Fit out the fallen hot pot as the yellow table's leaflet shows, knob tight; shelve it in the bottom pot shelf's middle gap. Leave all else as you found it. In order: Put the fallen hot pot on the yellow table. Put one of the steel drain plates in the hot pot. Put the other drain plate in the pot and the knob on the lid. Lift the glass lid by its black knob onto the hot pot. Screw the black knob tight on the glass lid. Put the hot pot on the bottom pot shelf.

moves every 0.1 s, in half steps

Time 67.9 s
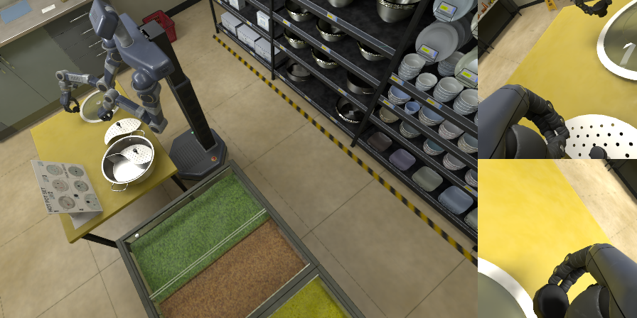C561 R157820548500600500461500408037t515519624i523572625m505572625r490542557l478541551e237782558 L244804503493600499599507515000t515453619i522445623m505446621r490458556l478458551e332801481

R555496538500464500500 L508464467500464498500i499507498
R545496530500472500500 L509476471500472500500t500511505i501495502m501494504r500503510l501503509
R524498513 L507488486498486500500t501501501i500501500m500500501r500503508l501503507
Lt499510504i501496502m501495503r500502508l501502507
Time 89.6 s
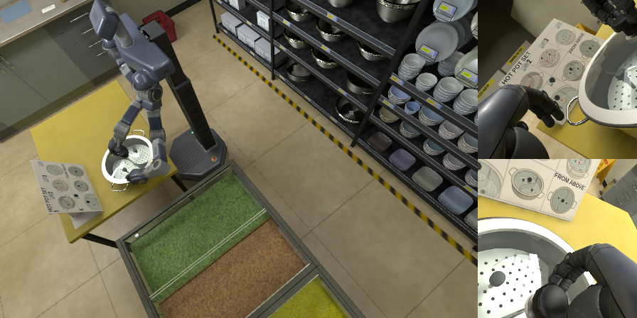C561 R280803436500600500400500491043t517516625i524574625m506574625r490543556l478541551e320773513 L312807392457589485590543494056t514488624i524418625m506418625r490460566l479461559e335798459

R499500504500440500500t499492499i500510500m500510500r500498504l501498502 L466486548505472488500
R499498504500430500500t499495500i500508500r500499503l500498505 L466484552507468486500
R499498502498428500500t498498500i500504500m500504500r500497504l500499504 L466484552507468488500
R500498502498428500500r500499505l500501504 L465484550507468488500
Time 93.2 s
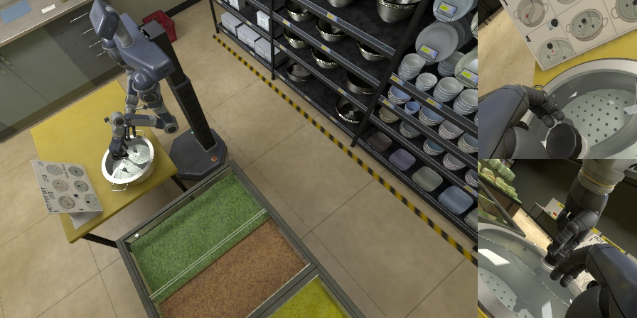C561 R285811468493581442490441420052t515514624i524581625m506581626r490540566l479539559e272795595 L281804437500600500555500583056t514488624i524418625m506418625r490460566l479461559e350803481

R500514500
L500498500
Rt500493501
Rt500492501
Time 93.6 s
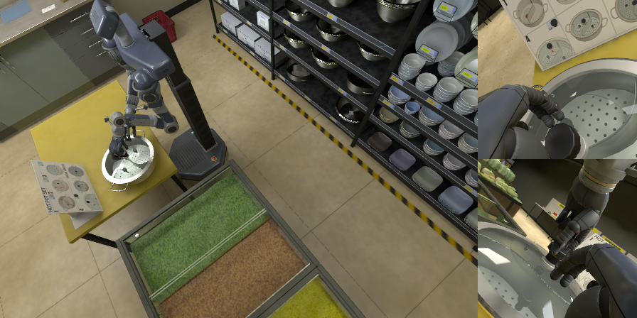C561 R285812469493581442490441420048t515518624i524581625m506581626r490540566l479539559e272795595 L280804437500600500555500583056t514488624i524418625m506418625r490460566l479461559e350803481

Rt500490501
R500508500
Rt500488500 Lt501495500i500504500m500504500
Rt500487500 Lt501488500i500512500m500512500
Rt500486500 Lt500488500i500512500m500512500
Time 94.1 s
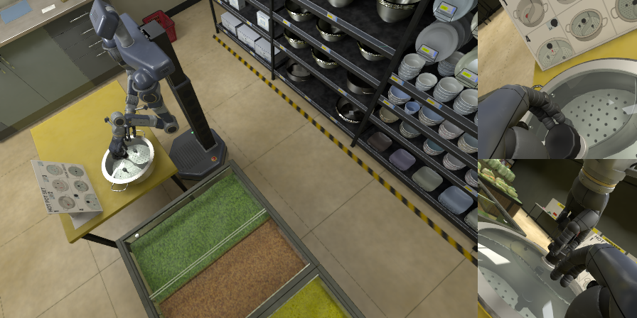C561 R285812468493581442490441420049t515518624i524581625m506581626r490540566l479539559e272795595 L280804437500600500555500583042t515482624i524425625m506425626r490460566l479461559e349803481

Rt500485500 Lt500499500i500501500m500501500
Rt500485500 Lt500494499i499501499m500502498r500500499l500500499
Rt499485500 Lt501483496i498505498m500507497r500500497l500500498
Rt499484500 Lt502474493i498512497m499512496l501500497
Rt499483500 Li499511498r500500497
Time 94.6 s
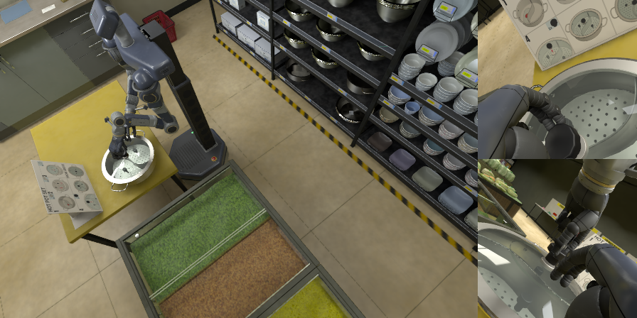C561 R285812468493581441490441420050t515516624i524581625m506581626r490540566l479539559e272795595 L280804437500600500555500583039t515479624i523426625m506426625r490460564l479461557e350803481

Rt499483500 L502498500500506500500t502474493i499513498m499513496r500500497l501499497
Rt499482500 L502498500500542500500
L502500500500580500500r500500497l500500498
Rt499482500 L502500500500598500500r500499497l500500498
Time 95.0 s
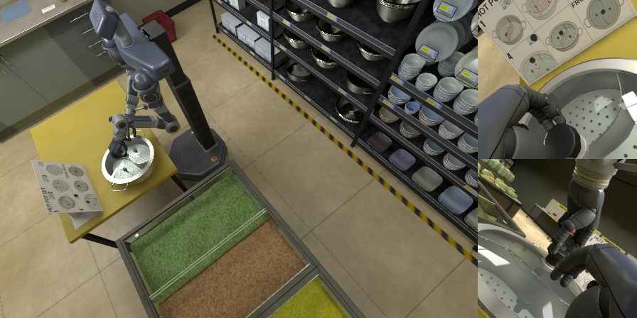C561 R285811468493581441490441420051t515515624i524581625m506581626r490540566l479539559e272795595 L280804437501600500578499562038t516479624i524427625m506426625r490460561l479460555e351803482

Rt500481500 L502500500500602500500
L500500500500602502500
Rt500481499 L500500500500596502500t500474493r500499498l500499498e429490470
Rt500480499 L502498500500572502500
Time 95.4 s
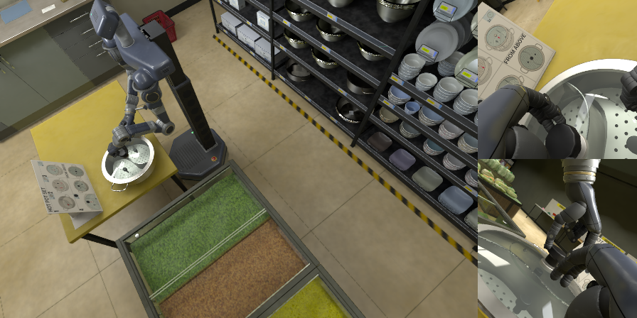C561 R285811468493581441490441420052t515514625i524581625m506581626r490540566l479539559e272795595 L281804437500600500600500493038t516479624i524427625m505426625r490459558l479460553e340802478

L500498500500546500500
L502498500500532500500r499499499l500499499
L502498501500530500500
Rt500480498 L500498500500528500500e493496473
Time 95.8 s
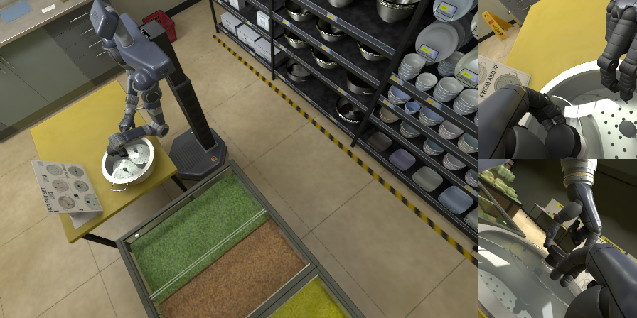C561 R285811468493581441490441420052t515514625i524581625m506581626r490540566l479539559e272795595 L281804437500600500593500464038t516479624i524427625m505426625r490458556l478459551e333801474

L498498500500528500500e516498455
L500498500500530500500e530498445
Rt500482499 L502498500500534500500e532494438
Rt500483499 L502498500500538500500e531488435
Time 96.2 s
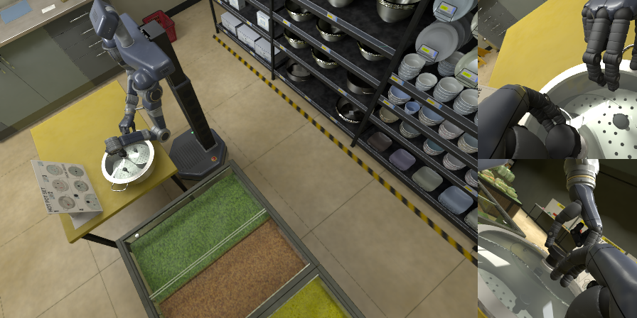C561 R285811468493581441490441420053t515513624i524581625m506581626r490540566l479539559e272795595 L280804437500600500582500443038t516479624i524426625m505426625r490458556l478458551e338800463

L502498500500540500500e529484435
Rt501484498 L502500501500540500500t499475493m501513497r500499499e524480438
Rt501485498 L500498502500544500500e519476435
L500498502500566500500e518456409
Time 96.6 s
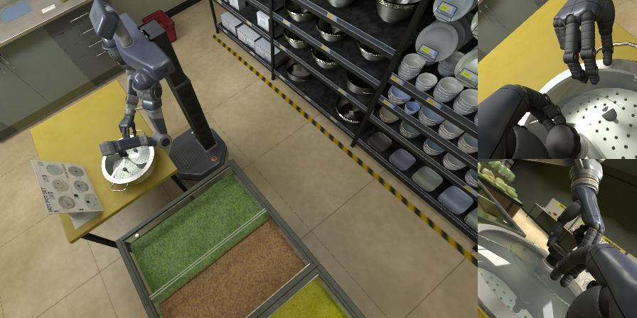C561 R285811468493581442490441420053t515513623i524581625m506581626r490540566l479539559e272795595 L280804437500600500564500423038t515479624i524427625m506426625r490457556l478458551e344795449

Rt501487499 L500500500500588500500e513432386
Rt500489499 L502500500500598500500e498412383
L502500501500600500500e480400396
L500500502500602500500e464390412
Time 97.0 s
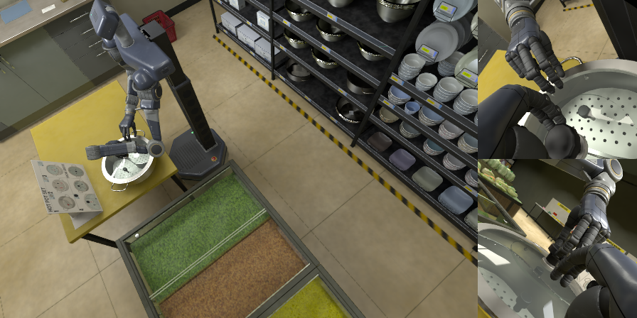C561 R285812468493581442490441420053t517513622i524581625m506581626r490540566l479539559e272795595 L281804436500600500504500400038t514479624i524427625m507426625r490457556l478458551e344778425

Rt498488500 L500500502500602500500e449386428
L501500504500602500500e442390449
L501500504500600500500e434394467
Rt497489500 L499500504500600500500e432404484
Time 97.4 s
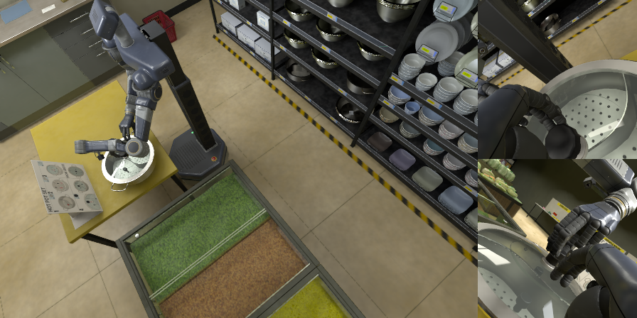C561 R285812468493581442490441420054t517512621i524581625m506581626r490540566l479539559e272795595 L281804436500600500426500432038t514479624i524427625m507426625r490457556l478458551e332753412

L499500504500602500500e436398493
Rt497489500 L501500504500602500500t502474493m499513496e435386504
L503500503500594500500e443386512
L503500503500558500500
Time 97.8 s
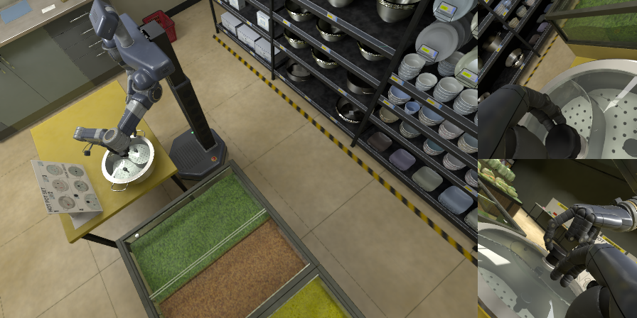C561 R285812468493581442490441420054t515512621i524581625m506581626r490540566l479539559e272795595 L280804436500600500400500501038t515479624i524427625m506426625r490457556l478458551e319730413

L502500501502520500500e491482504
hold
L502500501500500500500
hold
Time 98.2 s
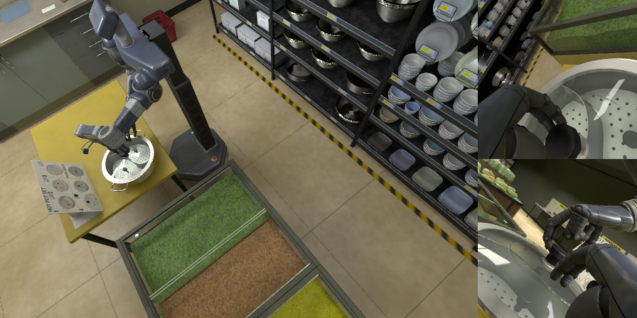C561 R285812468493581442490441420054t515512621i524581625m506581626r490540566l479539559e272794595 L280804436500600500400500510038t515479624i524427625m506426625r490457556l478458551e317727413

hold
hold
hold
hold
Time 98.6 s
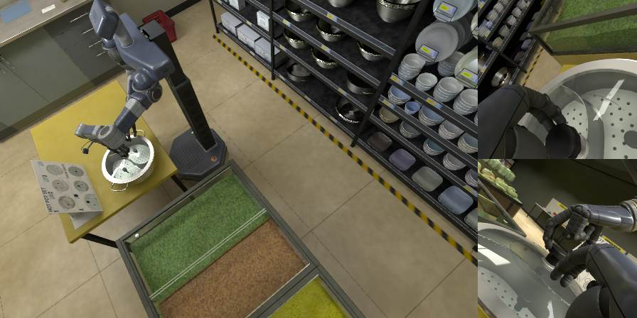C561 R285812468493581442490441420054t515512621i524581625m506581626r490540566l479539559e272794595 L280804436500600500400500510038t515479624i524427625m506426625r490457556l478458551e317727413

hold
Rt498490500
hold
hold
